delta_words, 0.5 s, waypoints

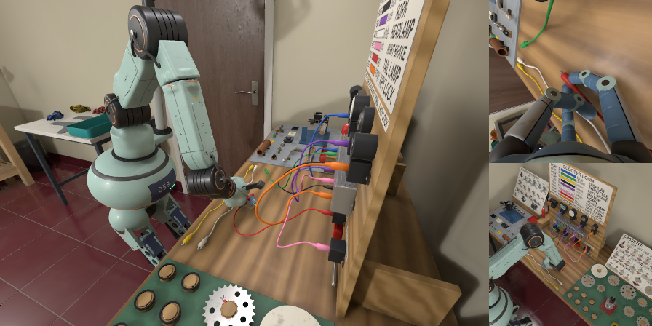R -2 469 609, 40 69 60, -39 72 -57, 18, tips 0 29 101, 12 -1 143, -11 -1 143. Base. Camera 1305, -2 48 88, 100 4 0

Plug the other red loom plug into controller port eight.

R right 14 up 80 near 56 tipnear 21 cw 16 tipleft 3 close 15t500500500i482499490m518499490 B500500500
